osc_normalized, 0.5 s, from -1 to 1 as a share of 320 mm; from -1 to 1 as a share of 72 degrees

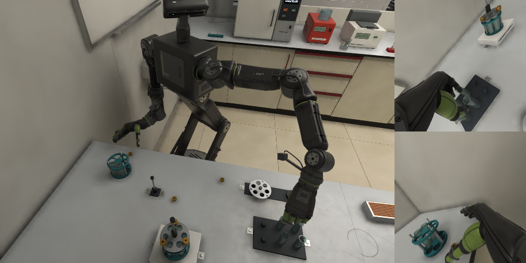R 413 -6 57, 79 48 -37, 56 -81 16, 96, tips 15 -12 123, 21 106 124, 4 106 125, -13 107 122, -28 104 102. L 263 736 114, 1 0 -100, -98 -19 -1, 20, tips 15 -22 125, 15 -71 126, 6 -43 74, -10 -40 66, -22 -39 60. Base. Camera 726 740 824, -54 -49 -69, -68 73 1

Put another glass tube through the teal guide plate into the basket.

[0.000, 0.000, 0.000, 0.000, 0.000, 0.000, -1.00, 0.000, 0.000, 0.000, 0.000, 0.000, 0.000, 0.000, 0.000, 0.000, 0.000, 0.000, 0.000, 0.000, 0.000, 0.000, -0.005, -0.003, -0.024, -0.003, 0.005, 0.002, 0.59, 0.000, 0.000, 0.000, 0.000, 0.000, 0.000, 0.000, 0.000, 0.000, 0.000, 0.000, 0.000, 0.000, 0.000, 0.000, 0.000, 0.000, 0.000]
